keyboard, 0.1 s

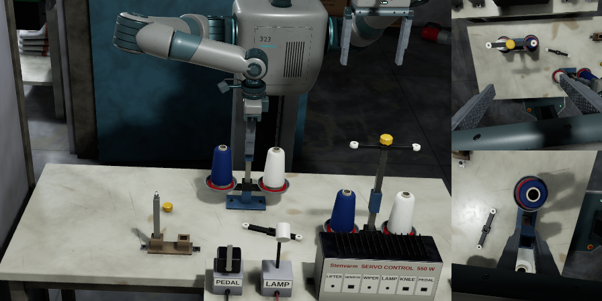R 107 971 1688, 0 100 0, 1 0 100, 24. L 385 631 1553, 0 100 0, -100 0 -9, 128. Base. Camera 1169, 2 50 86, 100 -4 0

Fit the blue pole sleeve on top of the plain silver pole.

R> f2 x24
